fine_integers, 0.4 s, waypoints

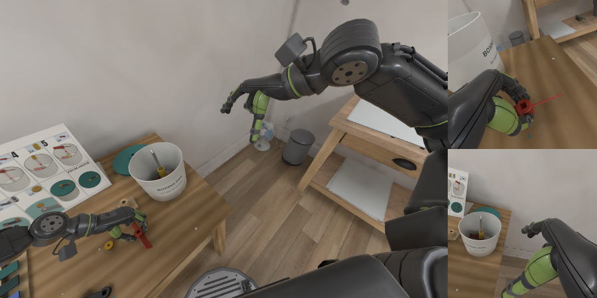R 394 -134 396, 0 39 -92, 95 28 12, 96, tips 15 -12 123, 24 105 124, 6 106 125, -10 40 66, -22 39 59. L 339 218 43, -23 -28 -93, -58 81 -10, 21, tips 15 -28 124, 24 -64 125, 6 -63 126, -10 -40 61, -21 -40 56. Base. Camera 101 -20 623, 68 -18 -71, -25 -97 0
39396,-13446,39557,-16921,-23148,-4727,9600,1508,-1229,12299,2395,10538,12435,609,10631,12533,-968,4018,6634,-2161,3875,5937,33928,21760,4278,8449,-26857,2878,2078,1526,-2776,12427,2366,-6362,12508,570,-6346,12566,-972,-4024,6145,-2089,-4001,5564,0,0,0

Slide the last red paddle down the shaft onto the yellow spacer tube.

39350,-13463,39573,-16923,-23152,-4738,9600,1492,-1200,12307,2311,10563,12425,613,10631,12533,-964,4042,6651,-2150,3873,5929,33886,21766,6957,8441,-26840,2872,626,1620,-4435,11938,2252,-5603,12297,548,-5387,12221,-968,-4067,5808,-2078,-3977,5263,-13,2,-3
